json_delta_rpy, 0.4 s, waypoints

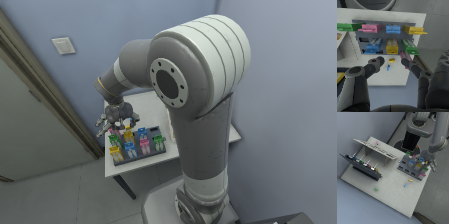R 488 159 226, 11 2 -99, 12 99 4, 45, tips 0 -35 176, 30 123 159, 0 33 178, -30 124 157. Base. Head -23 49. Camera 12 126 819, 60 -26 -75, -39 -92 0

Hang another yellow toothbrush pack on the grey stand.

{"arm": {"position": {"x": -1.3, "y": 0.6, "z": -48.3}, "rotation": {"roll": 0.2, "pitch": 0.6, "yaw": 0.1}, "thumb": {"thumb_x": 0.0, "thumb_y": -0.1, "thumb_z": -0.1}, "index": {"index_x": 0.0, "index_y": 2.6, "index_z": -2.5}, "middle": {"middle_x": 0.0, "middle_y": 0.1, "middle_z": 0.0}, "ring": {"ring_x": 0.0, "ring_y": 0.3, "ring_z": -0.2}}, "head": {"pan": 0.1, "tilt": 0.0}}
